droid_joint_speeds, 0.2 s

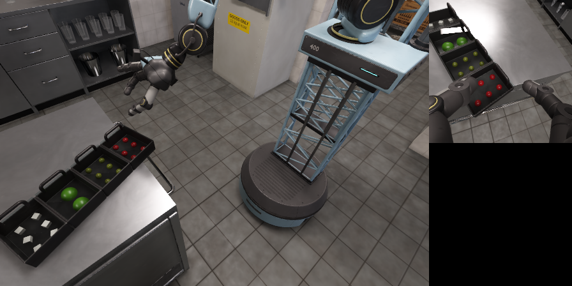R joints 37 43 19 115 -163 29 -121, 798 -302 209, 71 -31 -64, -33 -94 9, 70, tips 0 -48 176, 30 125 157, 0 45 178, -30 125 157. Torso joints 704. Camera 982 307 679, -44 -48 -76, -76 65 4

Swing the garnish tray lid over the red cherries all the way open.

[0.51, 0.22, 0.45, -0.24, -0.06, -0.30, -0.71, 0.54, 0.000, 0.000, 0.000, 0.000, 0.000, 0.000, 0.000, 0.000, 0.000, 0.000, 0.000, 0.000, -0.005]
